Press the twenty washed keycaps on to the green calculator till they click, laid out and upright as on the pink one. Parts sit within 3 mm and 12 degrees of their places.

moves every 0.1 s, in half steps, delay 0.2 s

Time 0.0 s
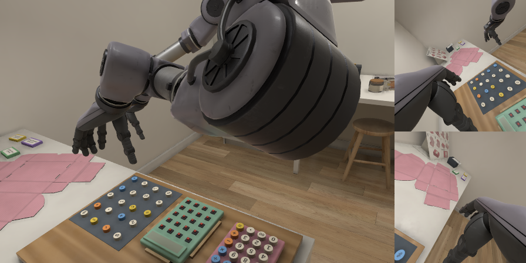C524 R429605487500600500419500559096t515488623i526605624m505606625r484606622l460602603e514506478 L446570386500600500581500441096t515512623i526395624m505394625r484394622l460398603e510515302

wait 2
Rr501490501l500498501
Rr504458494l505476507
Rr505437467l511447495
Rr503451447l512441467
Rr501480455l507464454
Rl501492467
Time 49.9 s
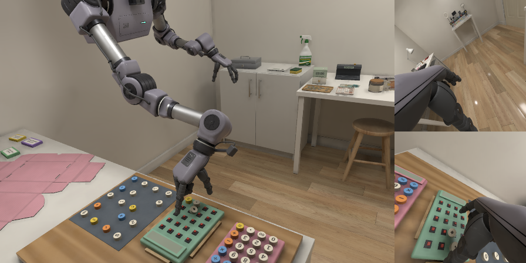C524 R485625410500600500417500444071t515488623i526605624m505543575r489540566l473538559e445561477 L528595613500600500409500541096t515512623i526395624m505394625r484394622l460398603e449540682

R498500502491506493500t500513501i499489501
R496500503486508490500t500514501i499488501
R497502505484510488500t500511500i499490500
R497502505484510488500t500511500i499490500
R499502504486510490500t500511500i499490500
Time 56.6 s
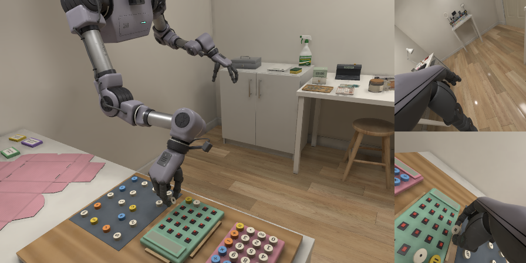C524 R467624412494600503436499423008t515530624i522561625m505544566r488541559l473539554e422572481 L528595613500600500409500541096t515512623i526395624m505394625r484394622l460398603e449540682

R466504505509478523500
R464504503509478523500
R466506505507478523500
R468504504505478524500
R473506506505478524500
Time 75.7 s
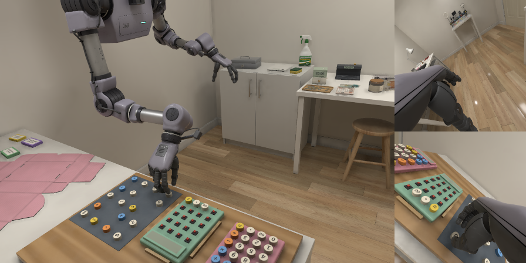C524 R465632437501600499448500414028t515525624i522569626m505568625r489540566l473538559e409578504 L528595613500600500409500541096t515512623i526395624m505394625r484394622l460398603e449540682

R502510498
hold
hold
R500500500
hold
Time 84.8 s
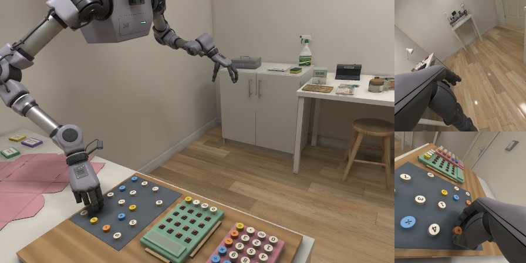C524 R408636428500600500551500414016t515532624i522563625m505562625r489540565l473538559e337538477 L528595613500600500409500541096t515512623i526395624m505394625r484394622l460398603e449540682

R526474496500520500500i500494499r500500497l500500498
R551480491500516500500t500508498m500495498r500500497l500500498
R579484487500514500500l500500498
R597484483500514500500r500500497l500500498
R603484484500514500500
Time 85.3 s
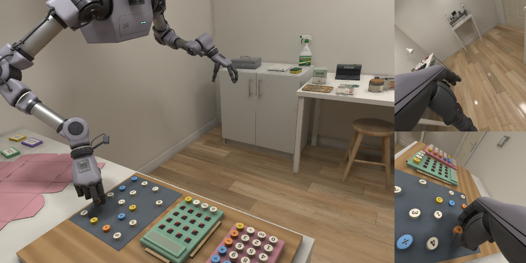C524 R415631427500600500538500407014t515533624i522563625m505562625r489540561l473538555e342545478 L528595613500600500409500541096t515512623i526395624m505394625r484394622l460398603e449540682

R603484484500514500500r500501497l500501498
R602486482498514500500
R604490482498514500500
R602492482500514500500r500501499l500501499
R604494482500514500500
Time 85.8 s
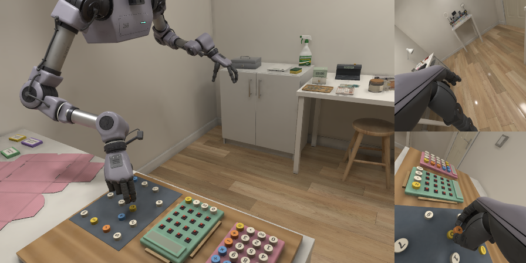C524 R446627421500600500524500403014t515533624i522562625m505562625r488541557l473539552e368568485 L528595613500600500409500541096t515512623i526395624m505394625r484394622l460398603e449540682

R602498482498514500500
R601502482498514500500
R585506484500514500500
R565508487500512500500
R533512493500508500500
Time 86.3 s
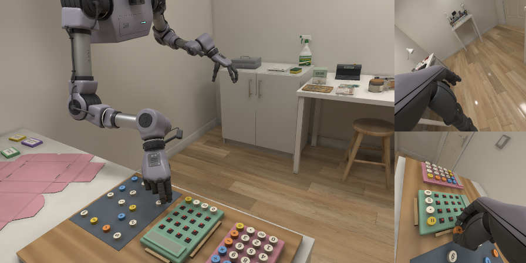C524 R470626417500600500512500401014t515533624i522562625m505562625r488542556l472539552e402576488 L528595614500600500409500541096t515512623i526395624m505394625r484394622l460398603e449540682

R510514499
R498512500
R498508500
hold
hold
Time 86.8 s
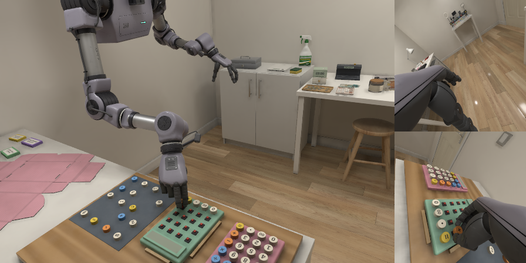C524 R477629416500600500508500400014t515533624i522562625m505562625r488542556l472539552e408576488 L528595613500600500409500541096t515512623i526395624m505394625r484394622l460398603e449540682

hold
R500502500
R498504500498498500500
R498508500
R500512500
hold
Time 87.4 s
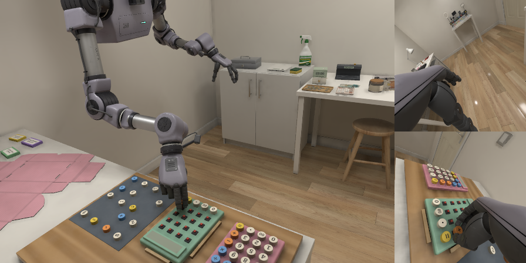C524 R476630416500600499509499400014t515533624i522562625m505562625r488542556l472539552e408576488 L528595613500600500409500541096t515512623i526395624m505394625r484394622l460398603e449540682

hold
hold
R500502500t502517495i499491497m500492497
R498506502t503527489i499486494m500487494
R498510502t503528488i499485494m500486494r500501500l500501500
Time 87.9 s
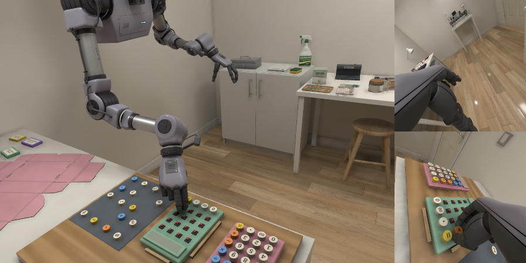C524 R477632416500600499508499400013t515534624i522562625m505561625r488542556l472539552e408576488 L528595613500600500409500541096t515512623i526395624m505394625r484394622l460398603e449540682

R497514505t503529487i499485494m500485493
R495520507l500501499
R493526509502500500500t504529488
R491526511
Rt505530487i499487496
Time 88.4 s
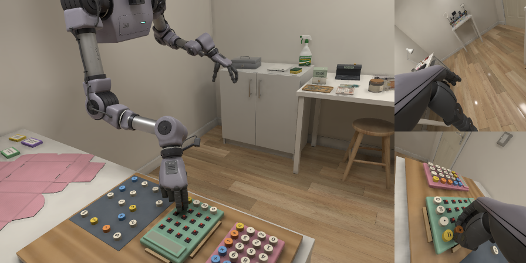C524 R477633416501600498509498400012t514534624i522560624m505561624r488543556l472541551e408576489 L529595613500600500409500541096t515512623i526395624m505394625r484394622l460398603e449540682

hold
hold
R497512505500500500500t502516495i499493498m500493498
R500502500t500499500i500500499m500499500
R500502500500500500500m500501500
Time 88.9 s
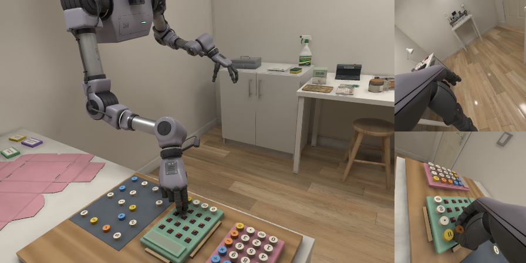C524 R477632416501600498509497400013t514533624i522561625m505561624r488543556l472541551e407576489 L529595613500600500409500541096t515512623i526395624m505394625r484394622l460398603e449540682

R500502500i500501500
Rt500501500m500501500
R500496500t500499500i500501500m500501500
R500480500t500495500i500505500m500505500
R499464496t501493500i501507501m500506501r500498504l500499504
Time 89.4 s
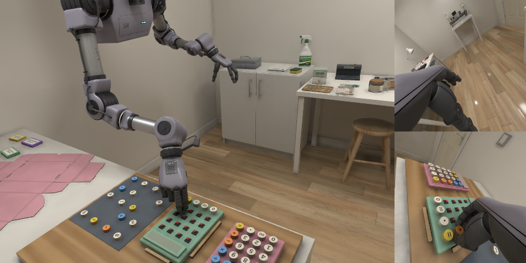C524 R477632416501600498509498400018t514531624i522563624m505564624r488543556l472541551e407576489 L528595613500600500409500541096t515512623i526395624m505394625r484394622l460398603e449540682

R497472480t501495500r500497506
R497490466t501498500i500502500m500501500r500498507l500499504
R498502470i500499500m500499500r500499505l500499504
R498510484r500500503l500499504
R498518498r500500502l500499503
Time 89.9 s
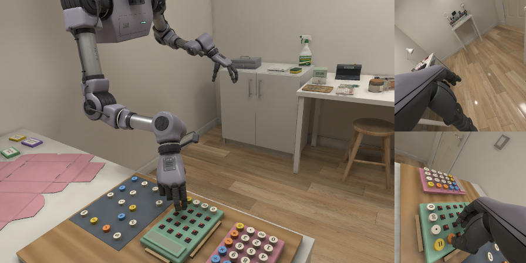C524 R476628410501600498509498400028t515525624i522569625m505568625r489540564l473539557e407575484 L528595613500600500409500541096t515512623i526395624m505394625r484394622l460398603e449540682

R497522505l500499502
R495524509m500501500
R491530511
R491530509t502501501
R491530509
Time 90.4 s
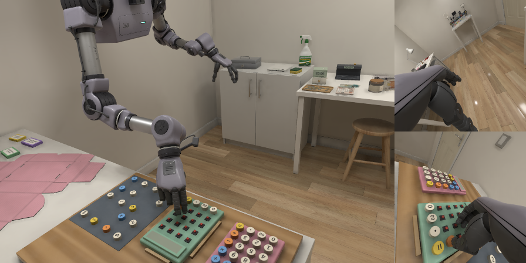C524 R476629410502600498509498400028t514525623i522568625m505568625r489540566l473538559e407575484 L529595613500600500409500541096t515512623i526395624m505394625r484394622l460398603e449540682

hold
Rt503500502
R491528507t503499502
R495520507
R497512505t503499501
R498506502t503499501
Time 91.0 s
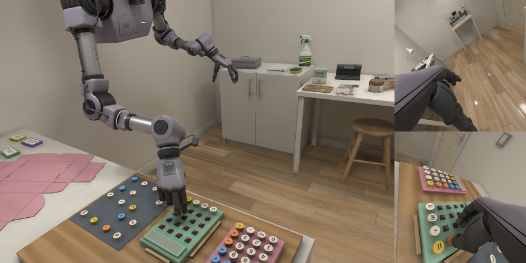C524 R476629410501600499509499400027t514526625i522568625m505569625r489540566l473538559e407575484 L528595613500600500409500541096t515512623i526395624m505394625r484394622l460398603e449540682

R500500500t503498501
R502492502
R501486504
R482486515498496500500t499500499
R459490528500494500500t498501499
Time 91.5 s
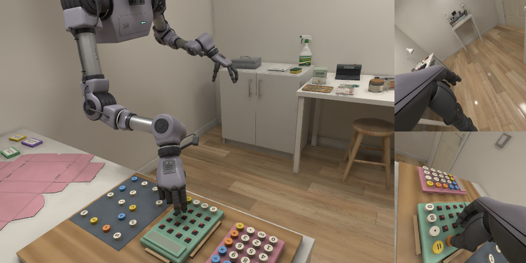C524 R476627411501600498509498400029t517525626i522568625m505569625r489540566l473538559e407575484 L529595613500600500409500541096t515512623i526395624m505394625r484394622l460398603e449540682

R441496540500492500500
R430498550500492500500
R423504555502492502500
R423510555502492502500
R426512552502492500500
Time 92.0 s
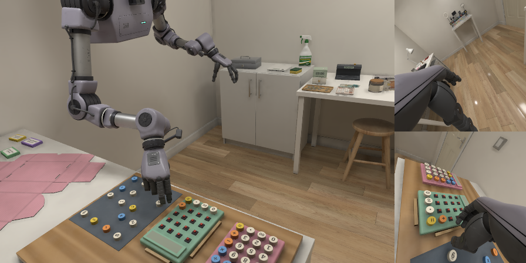C524 R460626422501600498516498401028t515526625i522568625m505569625r489540566l473538559e386575491 L528595613500600500409500541096t515512623i526395624m505394625r484394622l460398603e449540682

R425516555502492500500
R425518555500494500500
R427520554500494500500
R436520547502492502500
R452520533502492502500
